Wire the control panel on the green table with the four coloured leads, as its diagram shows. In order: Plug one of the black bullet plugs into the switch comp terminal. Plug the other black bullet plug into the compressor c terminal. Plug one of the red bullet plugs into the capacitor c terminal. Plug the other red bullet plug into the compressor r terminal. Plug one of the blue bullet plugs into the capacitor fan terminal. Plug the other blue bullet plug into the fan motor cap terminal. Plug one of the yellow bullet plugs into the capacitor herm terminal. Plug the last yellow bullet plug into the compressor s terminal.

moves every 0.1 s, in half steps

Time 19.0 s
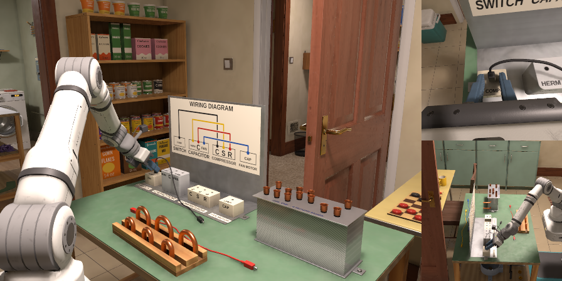C513 R447604578549571551572500431026e422511471

R490494490
R481484479
R468470462497498502500
R461464450492496506500
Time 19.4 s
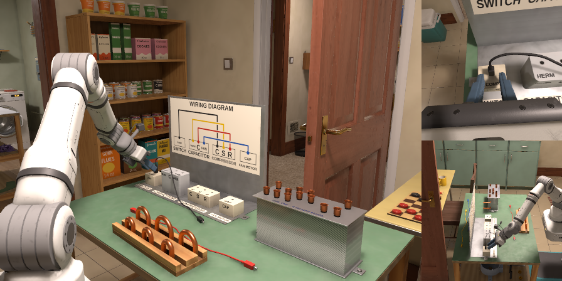C513 R443602574548571551572500431026e421507468

R470472442484492515500
R486488443476488521500
R504498446473484524500
R512502447472482522500
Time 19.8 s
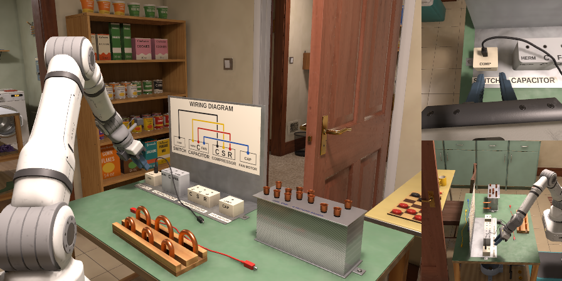C513 R440598563535583543578500437026e423499459

R518506445473480521500
R526510442472478519500
R533510438472476519500
R539510439472476517500
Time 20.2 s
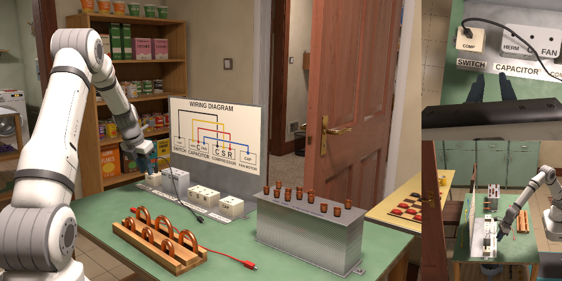C513 R445600551518594530586500449026e429496455

R540510438473474514500
R539510436471474512500
R539508436471474512500
R540508438470474511500
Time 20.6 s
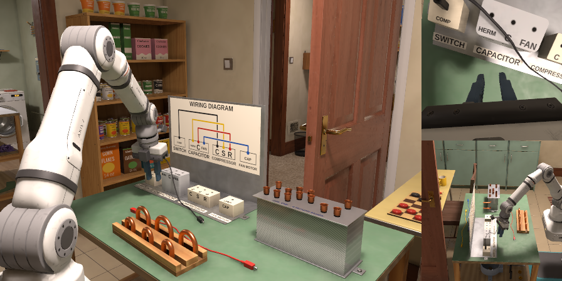C513 R453601539505599514594500465026e436495453

R542508439471472508500
R542508439472472507500
R543506438471472505500
R543504438472472504500
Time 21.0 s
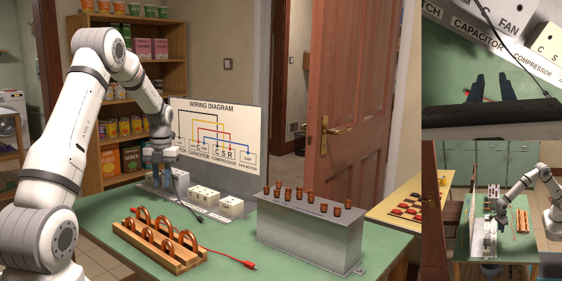C513 R461603527499600494599500484026e441496453

R546506441471472502500
R547506440473470501500
R550504441472470499500
R551500442472472499500
